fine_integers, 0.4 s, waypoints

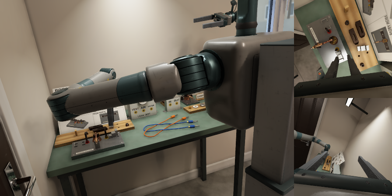R 550 -246 562, 34 94 -7, 91 -30 28, 128. L 568 379 101, 4 7 -100, 91 -42 1, 35. Base. Camera -408 618 546, 85 -41 -32, -46 -88 -10
54967,-24554,56177,-14073,-13252,-16034,12800,56757,37920,10147,-26112,-16704,-1197,3483,0,0,0

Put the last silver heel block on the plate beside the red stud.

54984,-24573,56176,-14065,-13256,-16043,12800,62134,37180,10373,-29879,-5465,-5239,3483,7,2,4
